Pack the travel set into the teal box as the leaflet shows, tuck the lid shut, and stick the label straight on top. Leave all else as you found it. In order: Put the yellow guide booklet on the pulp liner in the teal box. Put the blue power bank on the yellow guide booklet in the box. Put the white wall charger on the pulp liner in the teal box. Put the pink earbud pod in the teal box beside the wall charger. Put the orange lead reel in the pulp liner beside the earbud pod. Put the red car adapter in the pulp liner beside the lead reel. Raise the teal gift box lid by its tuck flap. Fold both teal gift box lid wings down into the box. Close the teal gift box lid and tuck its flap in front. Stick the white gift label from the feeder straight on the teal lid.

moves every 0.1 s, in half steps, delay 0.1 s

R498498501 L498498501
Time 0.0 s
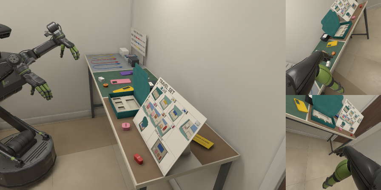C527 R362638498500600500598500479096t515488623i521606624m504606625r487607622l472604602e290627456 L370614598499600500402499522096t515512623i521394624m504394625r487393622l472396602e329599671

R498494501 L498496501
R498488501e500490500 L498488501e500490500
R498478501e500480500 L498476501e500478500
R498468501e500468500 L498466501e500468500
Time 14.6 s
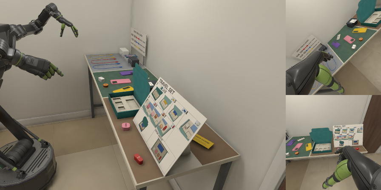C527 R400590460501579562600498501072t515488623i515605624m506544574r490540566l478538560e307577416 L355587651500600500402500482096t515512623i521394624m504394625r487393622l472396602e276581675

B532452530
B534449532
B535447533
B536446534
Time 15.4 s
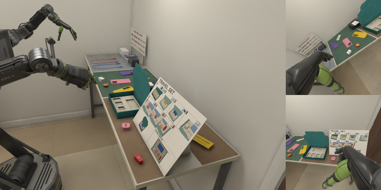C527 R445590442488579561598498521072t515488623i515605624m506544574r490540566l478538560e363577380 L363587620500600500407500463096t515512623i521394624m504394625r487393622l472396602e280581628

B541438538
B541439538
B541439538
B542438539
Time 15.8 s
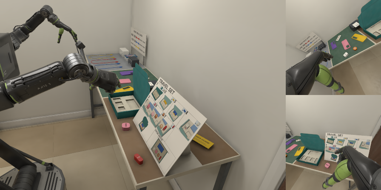C527 R473590435481579559595498532072t515488623i515605624m506544574r490540566l478538560e399577365 L370587603500600500412500452096t515512623i521394624m504394625r487393622l472396602e287581601

B541439539
B541439539
B541439538
B540440537
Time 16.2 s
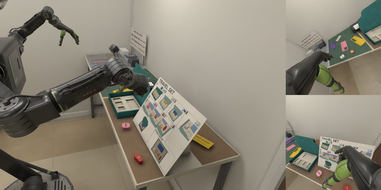C527 R501590433474579556590498543072t515488623i515605624m506544574r490540566l478538560e436577354 L379587587500600500419500442096t515512623i521394624m504394625r487393622l472396602e297581576

B539442536
B538443535
B537445534
B535447534
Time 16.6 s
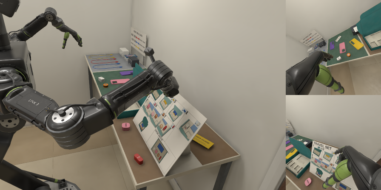C527 R528590434468579553585498553072t515488623i515605624m506544574r490540566l478538560e471577348 L389587573500600500425500433096t515512623i521394624m504394625r487393622l472396602e309581553

B533449532
B533450531
B531453529
B529456527
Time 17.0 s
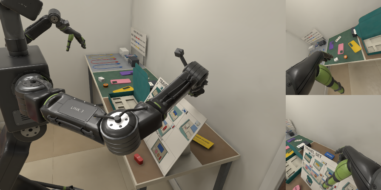C527 R550590437463579550579498561072t515488623i515605624m506544574r490540566l478538560e501577346 L399587562500600500432500426096t515512623i521394624m504394625r487393622l472396602e321581535

B527459525
B525462524
B522465522
B520469520
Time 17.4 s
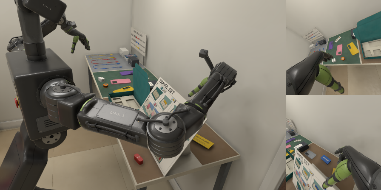C527 R568590441460579547574498567072t515488623i515605624m506544574r490540566l478538560e525577346 L408587554500600500438500422096t515512623i521394624m504394625r487393622l472396602e331581521

B518472517
B515476514
B513479513
B511484510
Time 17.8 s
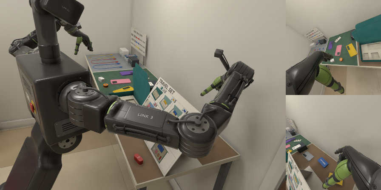C527 R580590444457579545571498571072t515488623i515605624m506544574r490540566l478538560e541577347 L414587549500600500442500419096t515512623i521394624m504394625r487393622l472396602e338581513

B508487508
B505491505
B503495503
hold
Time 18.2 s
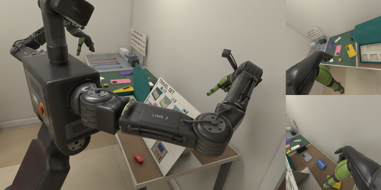C527 R585590445456579544569498572072t515488623i515605624m506544574r490540566l478538560e546577348 L417587547500600500444500417096t515512623i521394624m504394625r487393622l472396602e341581510

hold
hold
hold
hold
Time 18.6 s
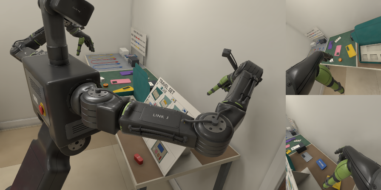C527 R584590446457579544569498572072t515488623i515605624m506544574r490540566l478538560e546577348 L416587547500600500444500417096t515512623i521394624m504394625r487393622l472396602e341581510

hold
hold
hold
hold
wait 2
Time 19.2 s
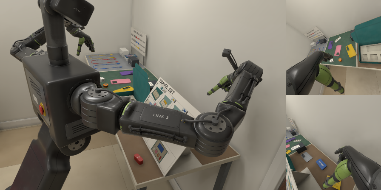C527 R585590446456579544569498572072t515488623i515605624m506544574r490540566l478538560e546577348 L417587547500600500444500417096t515512623i521394624m504394625r487393622l472396602e341581510

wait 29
R498526499t500504501i500492501
R496558501t500512502i500490502
R496586501t500511501i500491501
R496602501t500506500i500493500
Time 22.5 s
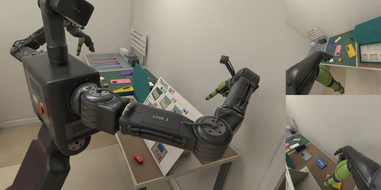C527 R584601446456579543569498572057t515498625i515596625m506544574r490540566l478538560e546581346 L417587547500600500444500417096t515512623i521394624m504394625r487393622l472396602e341581510

R496608501t500503500i500496500
R494610502t500504500i500495500e495532495
R493612504t500514501i500486501m500500498r500500498l501501498e496530501
R495610503t500501500i500501500m501500500r499500500l500501499
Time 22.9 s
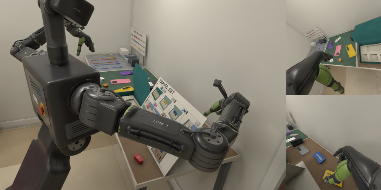C527 R583626447456579544569498572046t515504625i515587626m506544574r490540566l479539560e545588346 L417587547500600500444500417096t515512623i521394624m504394625r487393622l472396602e341581510

R494606502i500504500m500500501r500500501
R494600502m500500501r500500501l500500501
R496576501
R498554501
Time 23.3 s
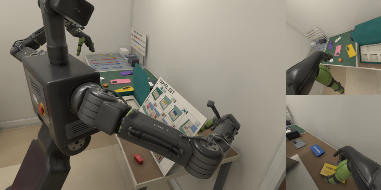C527 R583648448456579544569498572050t515502625i515591626m506544574r490540566l478539560e544597348 L417587547500600500444500417096t515512623i521394624m504394625r487393622l472396602e341581510

R498528499
hold
hold
hold
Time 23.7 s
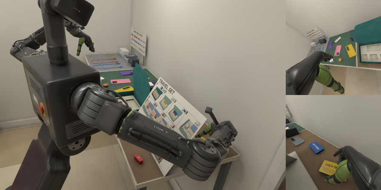C527 R582651448456579544569498572051t515502625i515591626m506544574r490540566l479539560e544599349 L417587547500600500444500417096t515512623i521394624m504394625r487393622l472396602e341581510

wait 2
R502496499
hold
R499498498
hold
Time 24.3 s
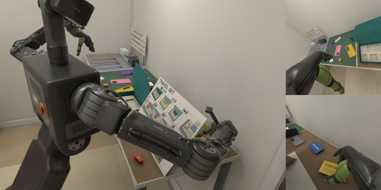C527 R583651448456579544569498572051t515502625i515591626m506544574r490540566l479539560e544599349 L417587547500600500444500417096t515512623i521394624m504394625r487393622l472396602e341581510

hold
R502518499500502500500t500502500i500498500
R505540503t500507500i500493500m500500498r500500498l500500498
R505548503500504500500t500501500i500499500m500499500r500500499l501500500
R505546503t500505500i500495500m500500499l500500499
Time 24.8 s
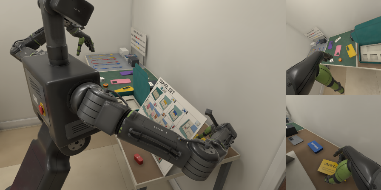C527 R584657449457579544570499571045t515505625i515587626m506544573r490540565l478539559e543603352 L417587547500600500444500417096t515512623i521394624m504394625r487393622l472396602e341581510

R502540499499502498500t500499500i500502500m500500501r500500501l500500501e500516515
R499530498
R499514496
R499504498
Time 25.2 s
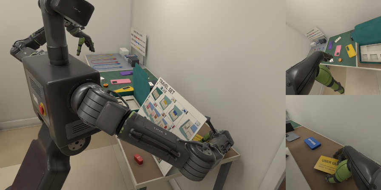C527 R584665449458579545571498570045t515506625i515588626m506544574r490540566l478539559e543605353 L417587547500600500444500417096t515512623i521394624m504394625r487393622l472396602e341581510

hold
Rt499500500
Rt499504500i500495500
Rt499510500i500489500
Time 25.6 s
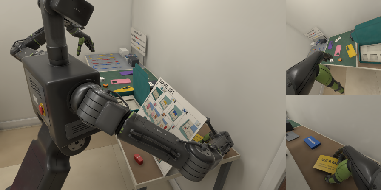C527 R584665449458579545571498570046t516505625i515589626m506544574r490540566l478539560e543606354 L417587547500600500444500417096t515512623i521394624m504394625r487393622l472396602e341581510

hold
Rt499509500i500496500
Rt499498500i500499500
Rt499502499i501494499m500500499r500500499l501500499
